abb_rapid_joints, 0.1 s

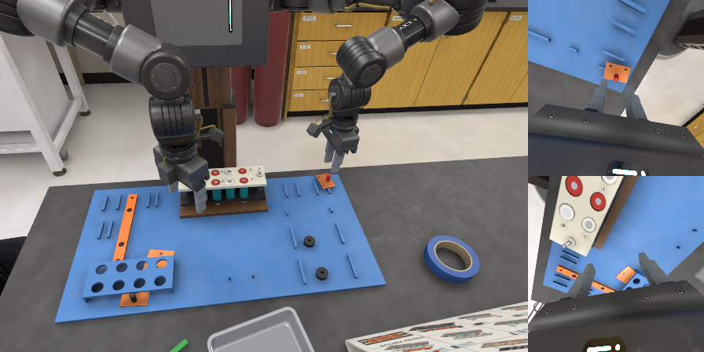R joints 106 4 -120 100 -59 11 52, 490 -54 120, 0 0 -100, 74 68 0, 78. L joints 103 49 -125 133 -66 -10 -92, 376 320 84, 0 0 -100, -99 -14 0, 31. Torso joints 839. Base. Camera 1005 12 662, -71 14 -69, 15 99 5
T_ROB_R: MoveAbsJ [106.1,3.7,-119.7,99.8,-59.3,11.3,52.3], vmax, fine, tool0;
T_ROB_R: g_MoveTo 77.8;
T_ROB_L: MoveAbsJ [103.1,48.7,-124.8,133.0,-65.6,-10.2,-92.5], vmax, fine, tool0;
T_ROB_L: g_MoveTo 31.2;
Set_torso [839.1];
Set_base [0.0,0.0,0.0];

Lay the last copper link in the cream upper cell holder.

T_ROB_R: MoveAbsJ [106.6,6.3,-126.9,93.7,-54.2,14.5,21.1], vmax, fine, tool0;
T_ROB_L: MoveAbsJ [103.1,48.7,-124.8,132.9,-65.6,-10.2,-92.5], vmax, fine, tool0;
Set_base [-0.1,0.0,0.0];
